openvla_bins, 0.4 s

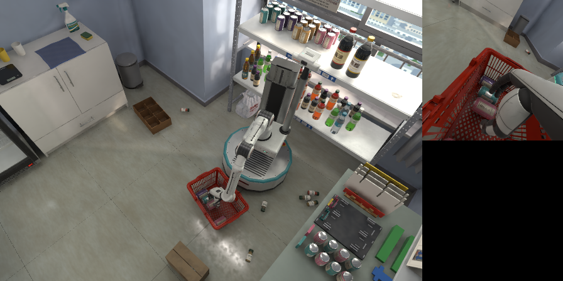R 24 515 2273, -7 69 72, -53 -64 56, 78, tips 21 17 176, 34 116 178, 9 116 178, -14 57 94, -30 56 85. Base. Camera 2333, 1 -59 -81

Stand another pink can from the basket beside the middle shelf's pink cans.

127 149 153 127 129 128 146 128 128 128 128 128 128 128 128 128 128 128 128 128 128 128 128 128 128
